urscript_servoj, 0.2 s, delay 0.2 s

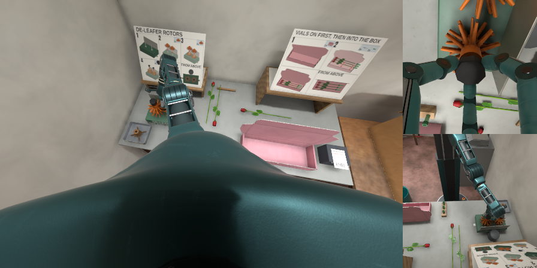R joints -14 58 26 29 -112 50, 565 174 182, 0 0 -100, 86 -52 0, 35, tips 0 -25 152, 23 13 152, -22 13 153. Torso joints 793. Base. Camera 87 -1 863, 38 -1 -93, -2 -100 0
servoj([-0.2484, 1.0092, 0.4543, 0.5120, -1.9505, 0.8676])
rq_move(195)
set_thumb([0.000, -0.025, 0.152])
set_index([0.023, 0.013, 0.152])
set_middle([-0.022, 0.013, 0.153])
set_torso([0.793])
set_base([0.000, 0.000, 0.0000])

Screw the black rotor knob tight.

servoj([-0.2398, 0.9618, 0.5555, 0.5597, -1.9468, 0.9805])
rq_move(221)
set_thumb([0.000, -0.001, 0.140])
set_index([-0.008, -0.005, 0.134])
set_middle([0.009, -0.005, 0.133])
set_base([0.000, 0.000, -0.0002])
